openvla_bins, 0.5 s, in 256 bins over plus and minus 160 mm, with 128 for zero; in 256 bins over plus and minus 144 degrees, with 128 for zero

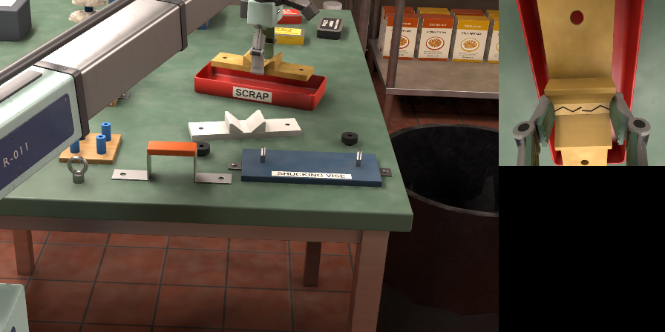R 27 -207 1663, -4 88 47, -32 43 -84, 53. Base. Camera 653, 4 -88 -46

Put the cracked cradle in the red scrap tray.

128 155 138 128 127 128 116 128 128 128
